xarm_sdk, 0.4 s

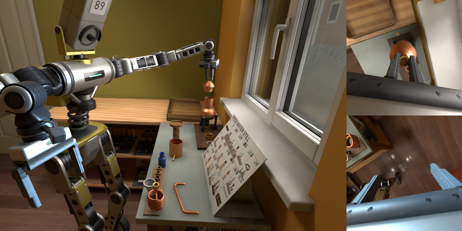R 323 -400 262, 20 0 -98, 0 -100 0, 110. L 494 584 364, 6 25 -97, 97 -23 0, 20. Base. Camera 695 -657 579, -31 88 -36, 94 34 2
right.set_servo_cartesian([323.4, -400.5, 262.3, -180.0, -11.4, 0.2])
right.set_gripper_position(850)
left.set_servo_cartesian([494.2, 583.5, 363.8, 179.9, -15.1, 76.7])
left.set_gripper_position(152)
base.move(0.0, 0.0, 0.0)

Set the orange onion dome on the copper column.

right.set_servo_cartesian([323.5, -400.2, 262.4, -180.0, -11.4, 0.2])
left.set_servo_cartesian([504.0, 571.8, 336.2, 179.8, -15.1, 76.7])
left.set_gripper_position(0)
